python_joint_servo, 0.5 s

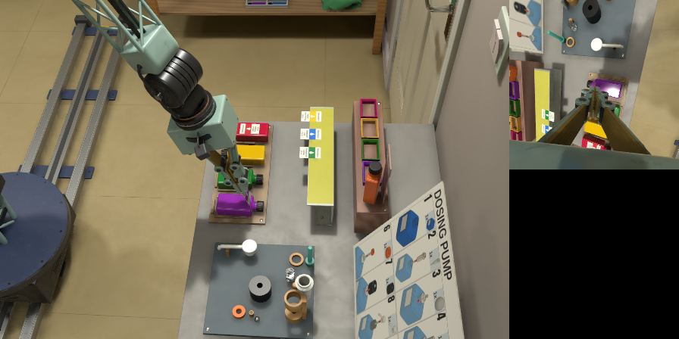R joints 14 51 99 13 13 66, 913 -205 101, 29 -2 -96, -96 2 -29, 0. Torso joints 166. Camera 1080 -990 1204, -10 60 -80, 99 8 -6
arm.servo_j([0.247, 0.892, 1.726, 0.220, 0.235, 1.146])
arm.gripper.move(0.000)
torso.move(0.166)

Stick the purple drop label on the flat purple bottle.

arm.servo_j([0.253, 0.896, 1.721, 0.231, 0.253, 1.135])
